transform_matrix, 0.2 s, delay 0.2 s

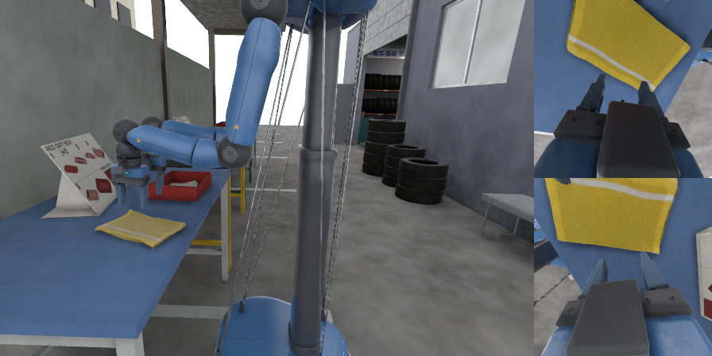R 473 -6 915, 8 10 -99, 99 -10 7, 60. L 476 125 915, 5 -9 -99, -99 9 -6, 60. Base. Camera 89 978 1232, -4 -97 -26, -100 3 3
right matrix: 0.088 0.993 0.083 0.473 0.990 -0.096 0.104 -0.006 0.111 0.073 -0.991 0.915; gripper: 0.060
left matrix: -0.094 -0.994 0.052 0.476 -0.992 0.089 -0.090 0.125 0.084 -0.060 -0.995 0.915; gripper: 0.060
base: 0.000 0.000 0.000

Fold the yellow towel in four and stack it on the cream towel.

right matrix: 0.348 0.935 0.066 0.461 0.930 -0.353 0.105 0.014 0.121 0.025 -0.992 0.917
left matrix: -0.352 -0.936 -0.021 0.500 -0.930 0.353 -0.103 0.129 0.103 -0.017 -0.994 0.917
